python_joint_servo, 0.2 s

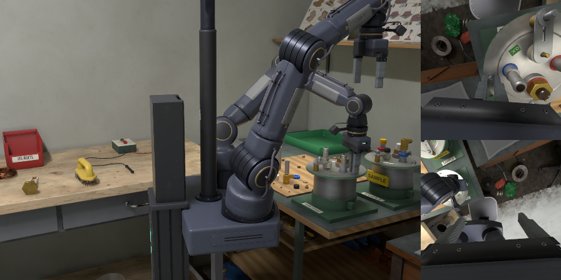R joints -18 17 16 59 -23 114 26, 413 -162 495, 0 0 -100, 0 -100 0, 110. L joints -11 49 31 85 -42 70 -125, 477 -11 175, 0 0 -100, 1 100 0, 12. Torso joints 567. Base. Camera -293 -1360 655, 19 95 -25, 98 -20 -1
right.servo_j([-0.311, 0.293, 0.274, 1.035, -0.407, 1.992, 0.446])
right.gripper.move(0.110)
left.servo_j([-0.190, 0.851, 0.537, 1.476, -0.736, 1.230, -2.175])
left.gripper.move(0.012)
torso.move(0.567)
base.move(0.000, 0.000, 0.000)

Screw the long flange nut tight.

left.servo_j([-0.191, 0.851, 0.537, 1.479, -0.735, 1.228, -2.170])
left.gripper.move(0.027)
